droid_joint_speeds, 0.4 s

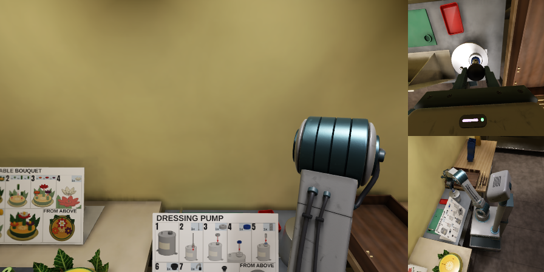R joints 19 27 -24 102 12 54 -42, 451 -302 250, 0 -1 -100, -11 -99 1, 38. Torso joints 535. Base. Camera 11 142 813, 87 -9 -48, -11 -99 0

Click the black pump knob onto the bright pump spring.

[-0.01, -0.05, -0.01, -0.02, -0.03, 0.07, 0.02, 0.54, 0.001, 0.000, 0.000, 0.000]
